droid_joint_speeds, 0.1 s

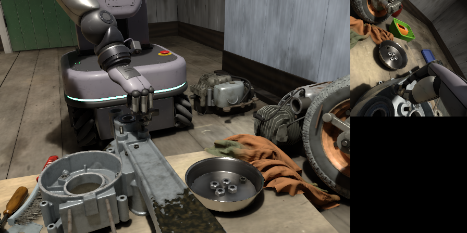R joints 114 22 29 100 42 19 -84, 537 -57 220, 0 0 -100, 91 40 0, 3, tips 13 28 104, 13 50 105, 6 38 54, -8 34 49. Torso joints 157. Camera 1096 -178 465, -87 30 -39, 34 94 -4

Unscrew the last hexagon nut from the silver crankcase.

[-0.22, -0.21, -0.24, -0.91, -0.85, -1.93, -0.69, 1.00, 0.000, 0.000, 0.000, 0.000, 0.000, 0.000, 0.000, 0.000, 0.000, 0.000, 0.000, 0.000, 0.000]
